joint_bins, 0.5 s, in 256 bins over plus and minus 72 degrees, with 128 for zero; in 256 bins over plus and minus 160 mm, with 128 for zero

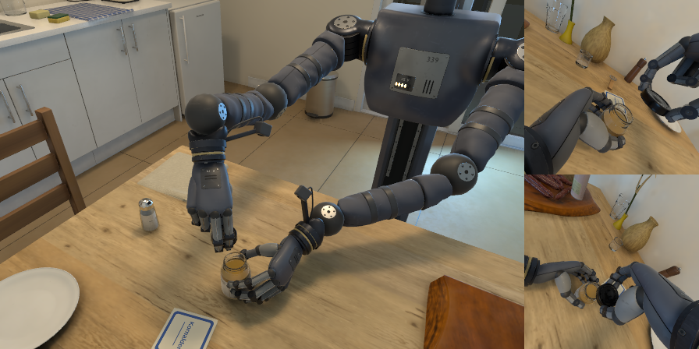R joints 68 15 -26 48 50 -78 -28, 741 -193 146, -1 0 -100, 79 62 -1, 42, tips 15 18 124, 23 76 125, 6 74 125, -10 43 56, -22 42 51. L joints 53 -9 -63 41 -27 -25 152, 743 -165 52, 47 -81 -34, -87 -50 0, 54, tips 15 -10 124, 21 -77 126, 4 -80 125, -13 -78 121, -28 -76 109. Torso joints 599. Camera 1125 110 625, -71 -41 -58, -51 86 1

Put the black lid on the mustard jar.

143 118 128 94 130 137 111 71 128 128 128 128 128 128 128 128 128 128 128 128 128 128 128 128 128 128 128 128 128 128 103 128 128 128 128 128 128 128 128 128 128 128 128 128 128 128 128
